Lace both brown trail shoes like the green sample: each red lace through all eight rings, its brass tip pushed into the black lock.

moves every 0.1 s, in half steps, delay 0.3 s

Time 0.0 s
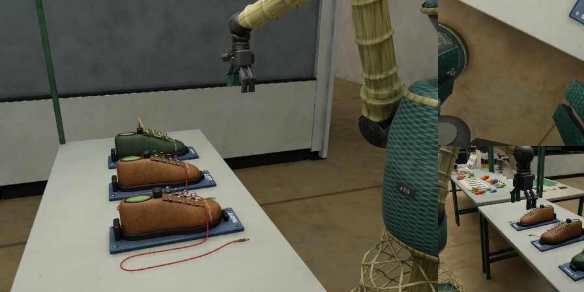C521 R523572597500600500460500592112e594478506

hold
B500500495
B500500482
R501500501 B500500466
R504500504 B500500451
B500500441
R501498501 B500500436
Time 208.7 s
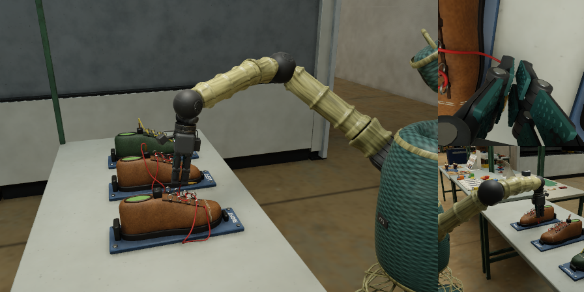C521 R470621508485598491489507599006e561552600

R484490480497546506500e502480456
R492496483498534504500
R497498491500520503500
hold
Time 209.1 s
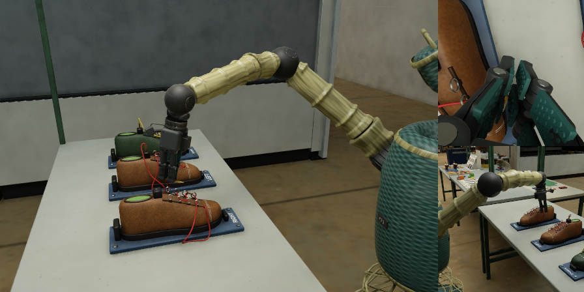C521 R463616503479598496530510595006e561547588

R500500500
hold
hold
hold
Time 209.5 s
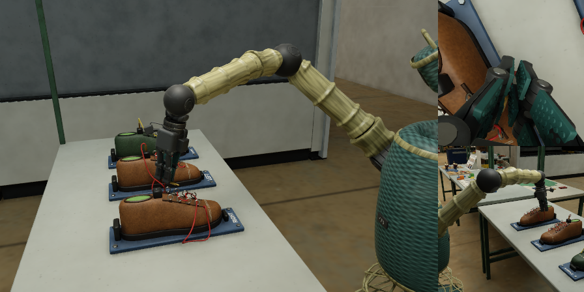C521 R461615500476597499545512588006e561544583

R496500501494516500500
R491502503487532501500
R491504503486542502500e506494503
R496504501484548504500
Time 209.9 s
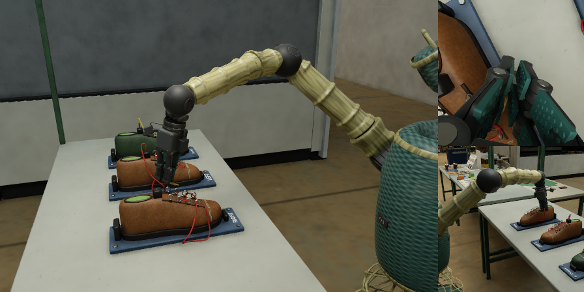C521 R461615500476597499545512588006e561544583

R499504501483552505500
R503502500483552508500
R508500500484548510500e527472494
R513502499488542508500
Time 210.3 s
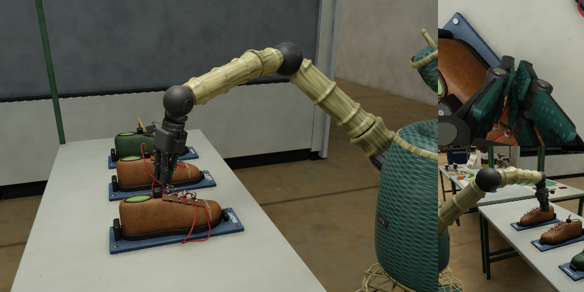C521 R460616501474597496569521569006e563542583

R513502499493532507500
R509500497494522506500
R506498492497512503500
R506500486
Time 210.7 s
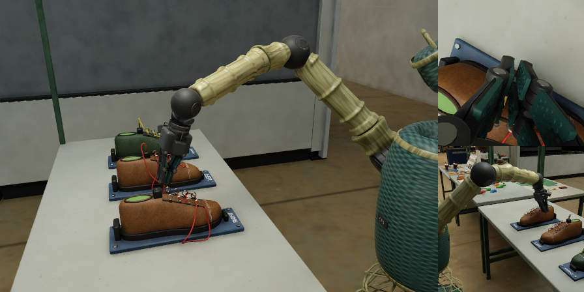C521 R461617501467594496587532537006e568536580

R506500483500500500500e497500494
R505498487
R502498496
R500500497
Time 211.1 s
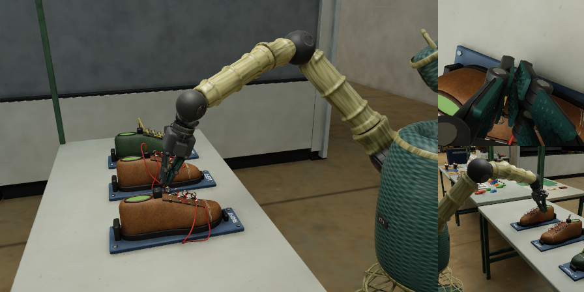C521 R463617500464593497590535526006e571533577

hold
hold
R502500496
R503498489
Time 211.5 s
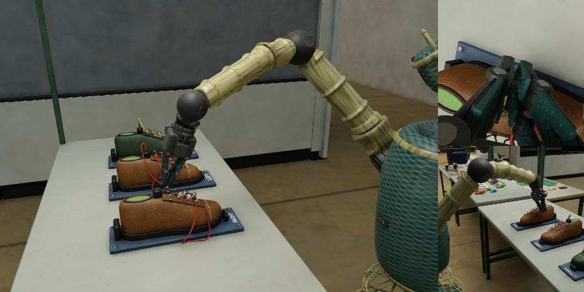C521 R463617498464593497590535526006e571533577

R505500482497500500500
R506500480496502498500
R506502483
R503502486
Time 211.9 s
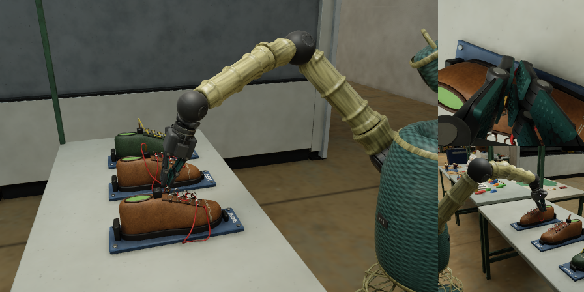C521 R463617497464593497590535526006e571533576

hold
R500500497500500500510
R500500497500502500506
hold
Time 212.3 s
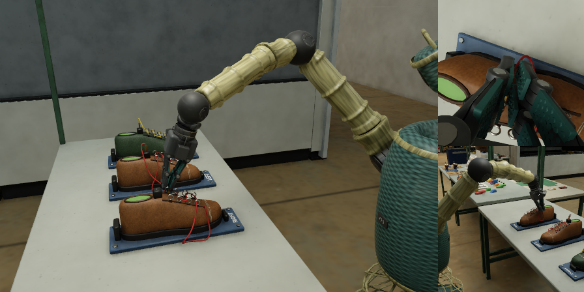C521 R465617493465593496590535525006e570533574

hold
R501498499
R506486500
R508474503e510494510
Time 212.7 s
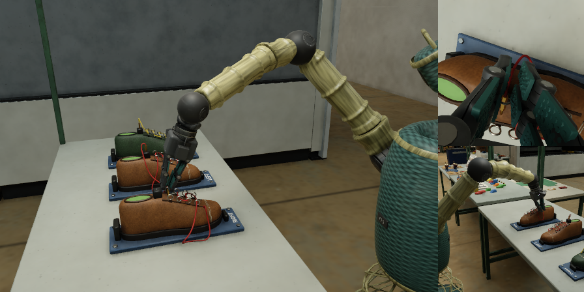C521 R464617493465594496590535524013e571533573

R513470499510504504500e516482482
R512478492522508506500
R513486479532510508500
R512490478537512509500
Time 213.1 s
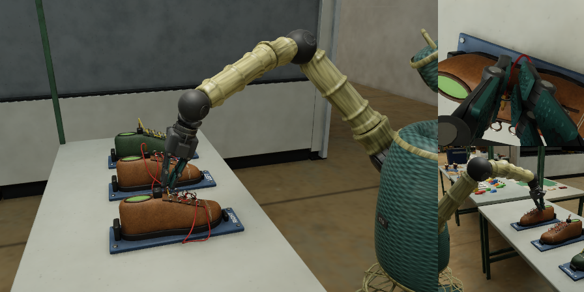C521 R465615493465593496590535524012e572532574

R512492480538514511500e524484383
R510498479541514511500e520494382
R505506479541514511500
R502510479538514511500
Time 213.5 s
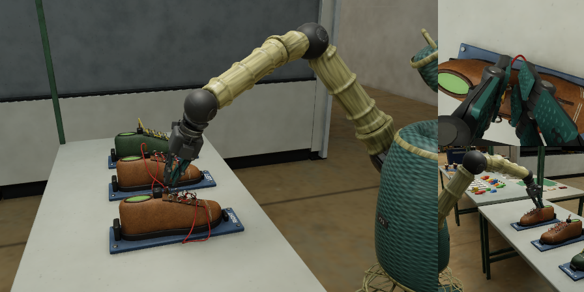C521 R468611491460590518590535525012e577526557

R502514484527510508500
R500514492515506505500
R499508499508504503500
hold
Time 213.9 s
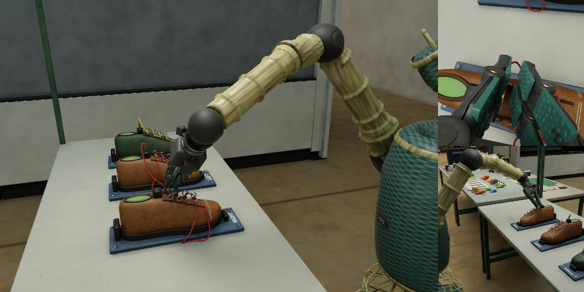C521 R469612486456577547590535526012e581526531

hold
hold
R496508498
R492516497501498499500
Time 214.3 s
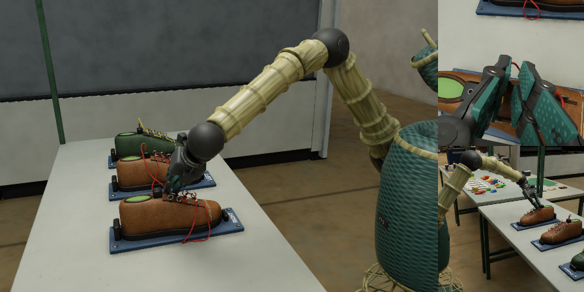C521 R469614485456572554590535526012e581528524

R493514498
R497508500
hold
R500502500500500500488
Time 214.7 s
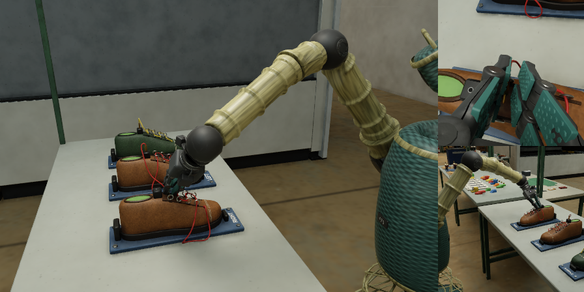C521 R468616485456572554590535527012e580529523

hold
hold
hold
R500500500497500500500
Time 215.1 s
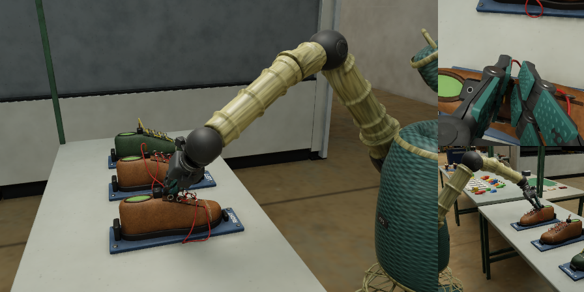C521 R468616485456572554590535527008e580529523

R502492496485494495500e493492545
R503486489470488492500e488486580
R502494490462486489500
R500504489465486489500
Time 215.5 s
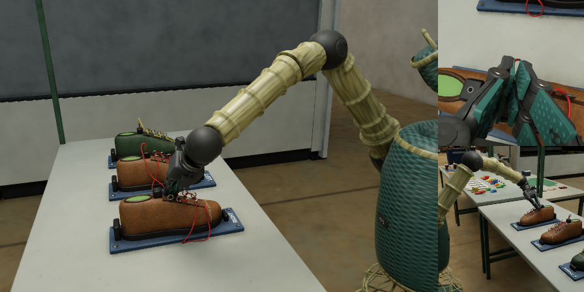C521 R468616485456573552590535527006e580529523

R499508490478492494500
R499506493
hold
R501500499500500500510
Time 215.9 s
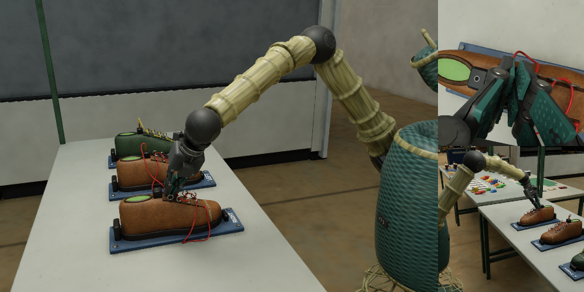C521 R468616482458586529590535527005e577527541

R501500499500500500506
hold
hold
R500500500503500500500
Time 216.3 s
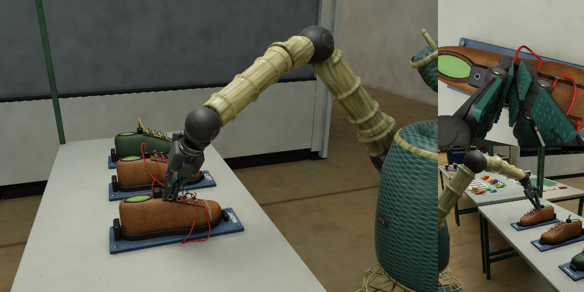C521 R468616482458587527590535526015e576528543

R500500506514504503500
R498502510524510508500
R498500510530512508500e512506431
R498498513530512508500e509510437
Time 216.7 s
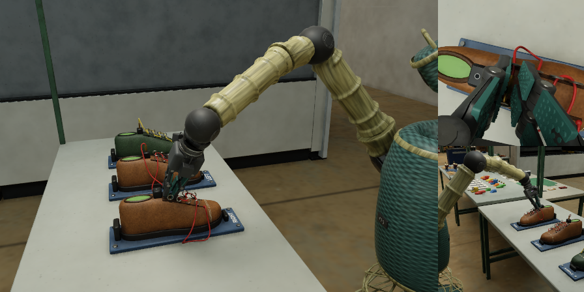C521 R468616482458586529590535527012e576528542

R498498510517508506500
R500500506507502502500
hold
hold
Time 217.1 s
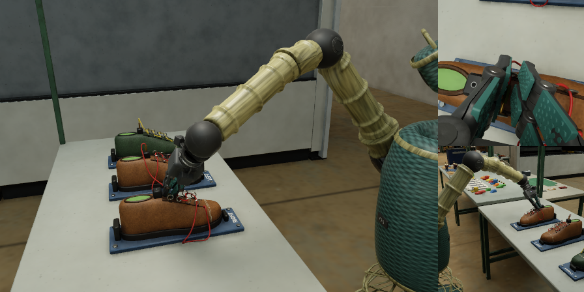C521 R468616484456575549590535526012e578529528

R500500497
hold
hold
R499500501500500503500
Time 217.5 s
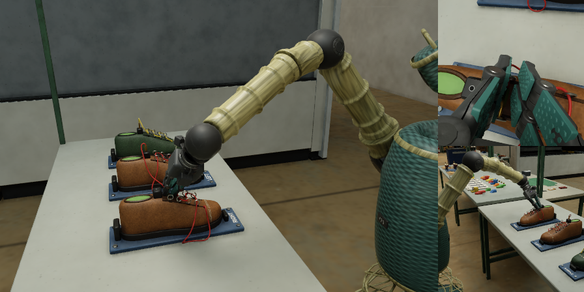C521 R468616484456575550590535526012e579529527

R499502501500500503488
R499502501
hold
hold
R500500500497500500500
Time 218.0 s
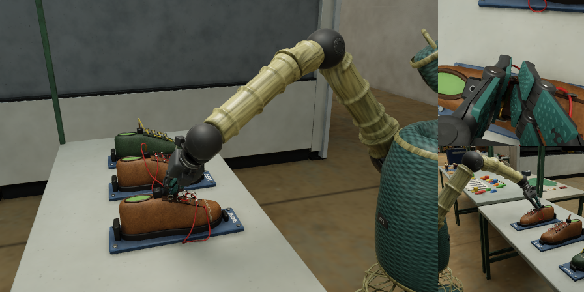C521 R467616484456574550590536526008e579529526

R500496497492496497500
R502496493485494495500
R503498489482494495500
R503502486486494497500
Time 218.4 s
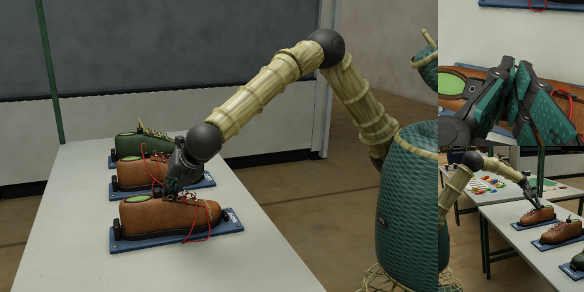C521 R467616485456575549590536526006e579529527

R502502490493496498500
R500500494496498498500
hold
R500500494499500499510
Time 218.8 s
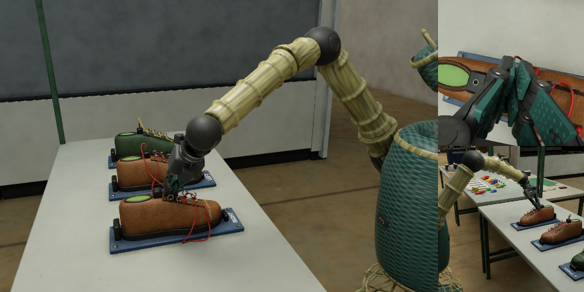C521 R468616483456581539590536526006e578528534

R502500496500500500508
hold
hold
R501492501486494497500e493496545
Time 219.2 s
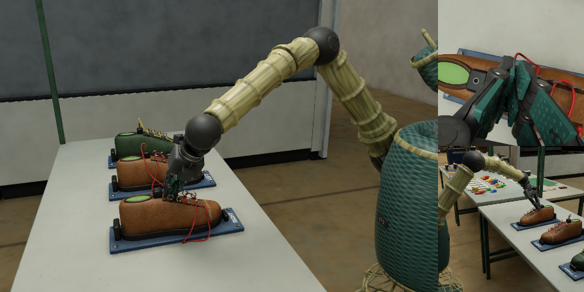C521 R468616483457582537590535526006e578528535

R506478503463486491500e487494611
R510474499454482486500e483500633
R513486476458484488500e478512604
R514498454468488489508
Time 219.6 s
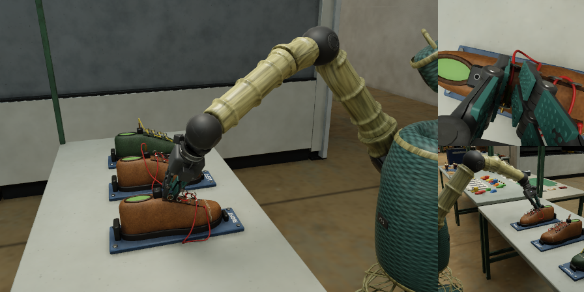C521 R468616481457584533590536527014e577527538

R516500444479492492500
R515500449485494495500
R511508459489496497500
R505514476493496498500
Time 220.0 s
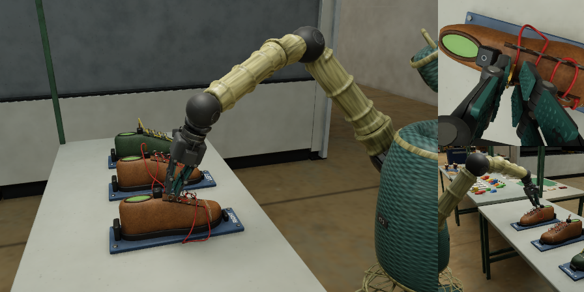C521 R471613477463593502590536526015e573529559

R500512492
R497506500
R499502501
hold
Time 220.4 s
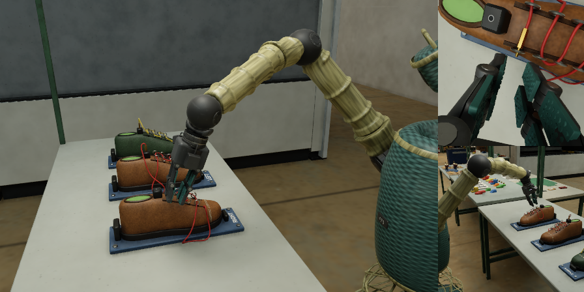C521 R473614468465593493590536526022e571531559

hold
R496508501500500500492e491508505
R490516501
R490516504
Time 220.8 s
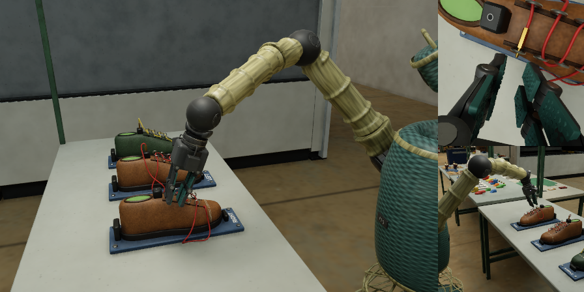C521 R473615468465593492590536527022e570531559

R496508501499502501500
R500502500
hold
hold
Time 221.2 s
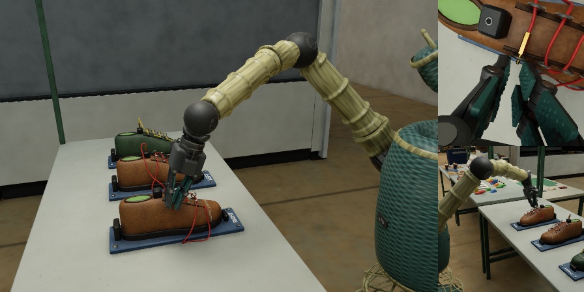C521 R471618469465593492590536526014e569533559

R500498500500500500486
hold
R500500500
hold
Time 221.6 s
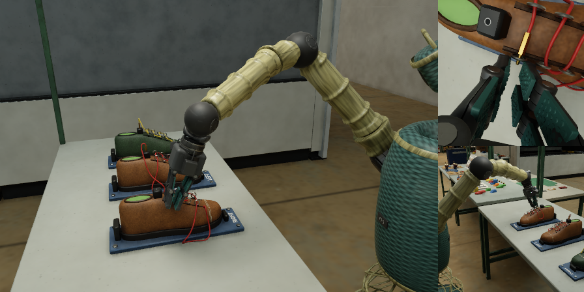C521 R471618469465593492590536526014e569533559

R500500500503502500500
R501500499510504502500
R502500496511504503500
R502498493507502502500
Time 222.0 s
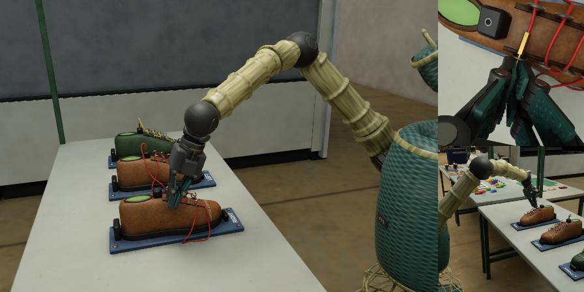C521 R471618469465593492590536526003e569533559

R502498496
hold
hold
hold
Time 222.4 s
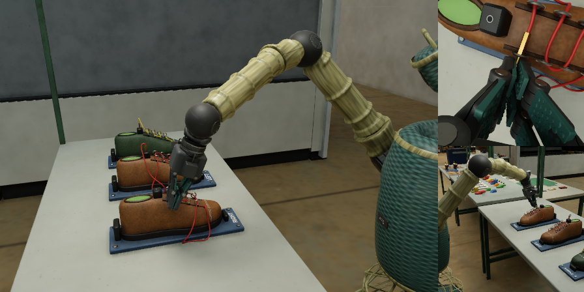C521 R471618468463593499590536526003e570532554

hold
R503500492
R508498482
R511496471
R515494461e499502476
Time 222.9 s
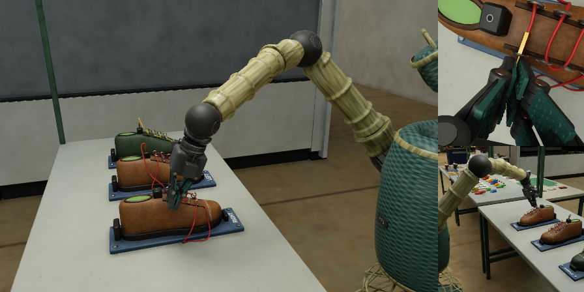C521 R471618468464593499590536526003e570532554

R527496453500494494500e492510480
R540498446500486486500e488514484
R559504443500484483500e489510486
R578510442502484482500e495504486
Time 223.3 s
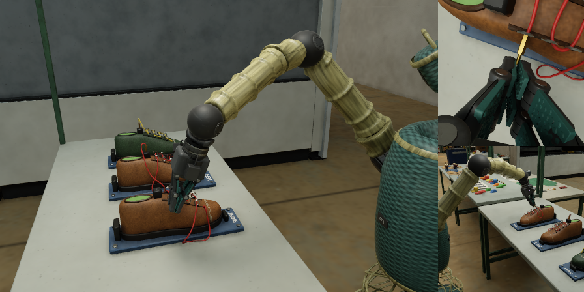C521 R473617462464593499590535526003e571532549

R586514448502484484500e500500486
R589518454503486486500e505498487
R593522458502488487500e507496487
R594524460502490487500e510494488
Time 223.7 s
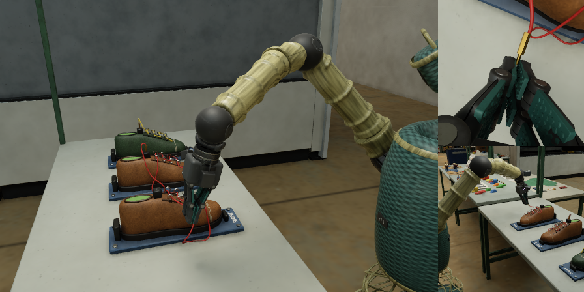C521 R486618449475597496590525536003e569533546

R593524464503490489500e509494486
R593524467503490489500e509494486
R596526470502492490500e510494485
R596528470502492490500e510494485
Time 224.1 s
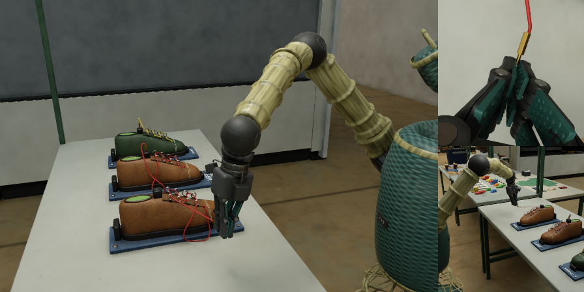C521 R506623440484599496588516545003e571532543

R594528471502492490500e510494482
R594528471502492490500e510494479
R594528474503492492500e512496478
R593526475503494492500e510496476
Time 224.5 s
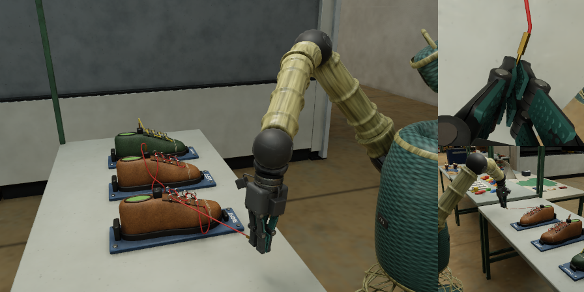C521 R527629433491600498585509551003e574530539

R583524479502494493500e510496479
R568520482500494494500e508498482
R551516487e505502485
R531512492502498496500e502502490
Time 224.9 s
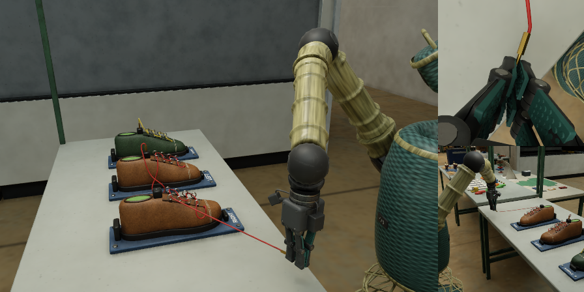C521 R548635427497600500583503556003e577529534

R506508503e494504500
R480508511e488506508
R463512519e481510515
R454516522e478514518
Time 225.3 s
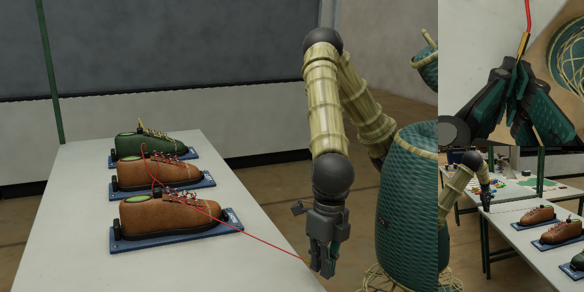C521 R560639424500600500581500559003e579528530

R454520522e478516515
R460522519e481514512
R473520512e486510505
R486518508
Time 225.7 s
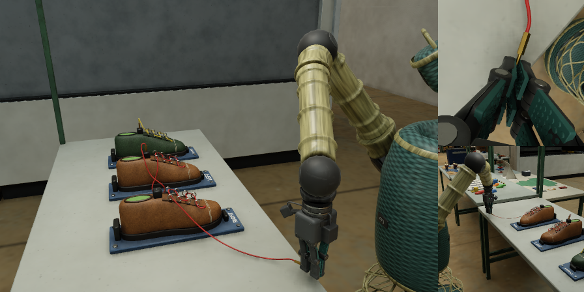C521 R553641428501600500581499559003e575531533

hold
R500502500499500501518
hold
hold
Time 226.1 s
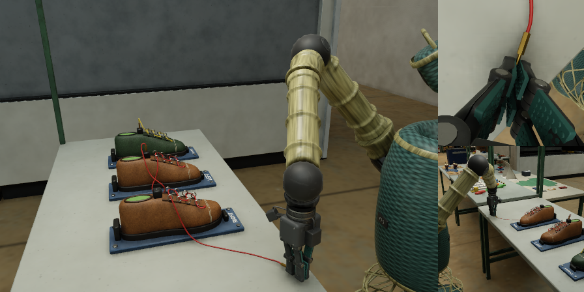C521 R547646431501600500581499559003e571533534

hold
R500498500499500499500
R497492506488500490500
R493488510474500481500
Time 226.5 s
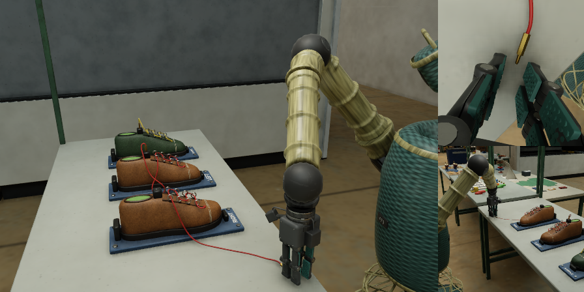C521 R547646431500600500581500559024e572533534

R490486515464502474500e428558616
R490484515458502468500
R488486517454500466500
R488488520453500468500
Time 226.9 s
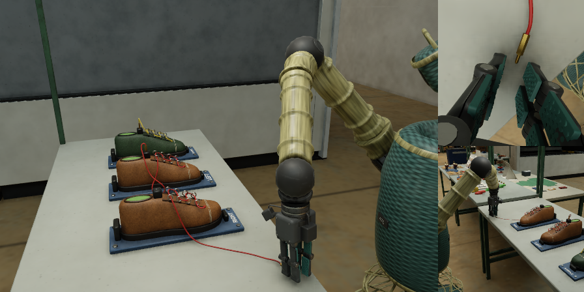C521 R546645432507599490581500559024e566536543

R488492520456500468500e433628619
R488496517460500469500
R488500514465500475500
R493500510474500481500
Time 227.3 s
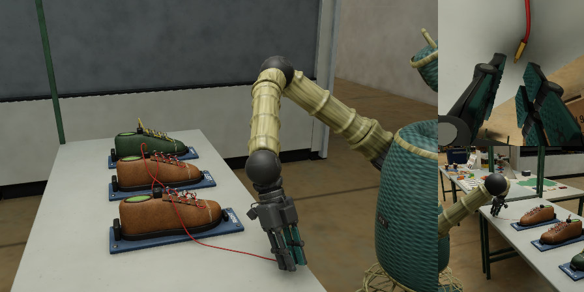C521 R544642436530586459581500559024e550556571

R497502506486500488500
hold
hold
hold
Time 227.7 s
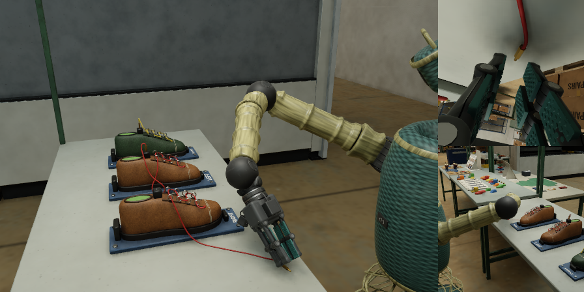C521 R542641439544566440581500559024e541579588

R499510501500502500500
R500518503500504500500
R500514503
R500506500
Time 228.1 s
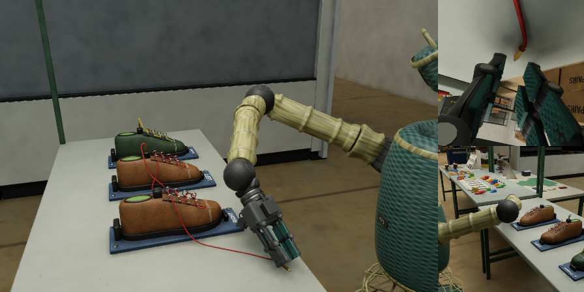C521 R541641439545564438581499559024e540581590

hold
R500504500500502500476
hold
hold
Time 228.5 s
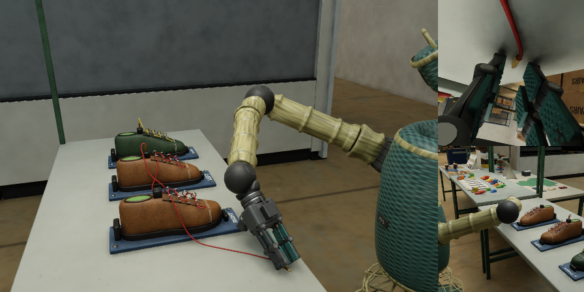C521 R541644440544564437582500557024e540582590

hold
hold
hold
R499482501504500502500e504490499
